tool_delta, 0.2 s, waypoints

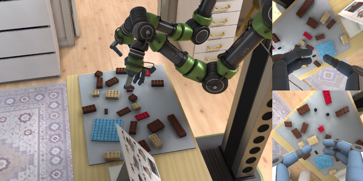R -52 994 1289, 0 100 0, 94 0 -35, 24, tips 0 -21 130, 12 20 130, -12 20 130. L -5 947 1032, 0 100 0, -49 0 -87, 24, tips 0 21 130, 12 -20 130, -12 -20 130. Base. Camera 1200, 0 68 73, 100 0 0

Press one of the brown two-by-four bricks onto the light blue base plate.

R500500528500500500501t500500499i500500500m500500500 L500500528500500500499t500500500i500501499m500501499 B500500500
